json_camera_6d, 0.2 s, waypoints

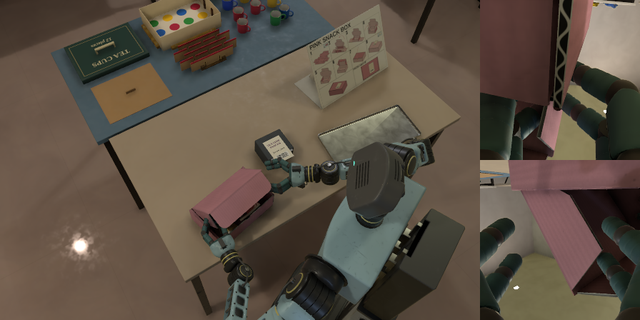R 105 60 1524, -97 6 22, -6 85 -52, 73, tips 18 -46 130, 19 43 131, -19 44 131, -19 -45 131. L -108 218 1446, -50 -72 49, -86 47 -18, 0, tips 18 6 130, 19 -7 131, -19 -8 131, -19 5 130. Base. Camera 2224, -2 -52 -85
{"right": {"position": [0.105, 0.060, 1.524], "rotation": [0.223, 0.522, 0.823, -0.063, 0.850, -0.522], "gripper": 0.073, "thumb": [0.018, -0.046, 0.130], "index": [0.019, 0.043, 0.131], "middle": [-0.019, 0.044, 0.131], "ring": [-0.019, -0.045, 0.131]}, "left": {"position": [-0.108, 0.218, 1.446], "rotation": [0.096, 0.510, 0.855, -0.863, 0.470, -0.183], "gripper": 0.000, "thumb": [0.018, 0.006, 0.130], "index": [0.019, -0.007, 0.131], "middle": [-0.019, -0.008, 0.131], "ring": [-0.019, 0.005, 0.130]}, "base": [0.000, 0.000, 0.000]}

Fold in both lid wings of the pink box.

{"right": {"position": [0.115, 0.042, 1.525], "rotation": [0.386, 0.410, 0.826, 0.066, 0.881, -0.469], "gripper": 0.072, "thumb": [0.018, -0.045, 0.130], "index": [0.019, 0.045, 0.131], "middle": [-0.019, 0.044, 0.131], "ring": [-0.019, -0.045, 0.131]}, "left": {"position": [-0.108, 0.218, 1.446], "rotation": [0.097, 0.502, 0.859, -0.863, 0.472, -0.178], "gripper": 0.000, "thumb": [0.018, -0.006, 0.125], "index": [0.019, 0.018, 0.115], "middle": [-0.019, 0.016, 0.115], "ring": [-0.019, -0.011, 0.122]}, "base": [0.000, 0.000, 0.000]}
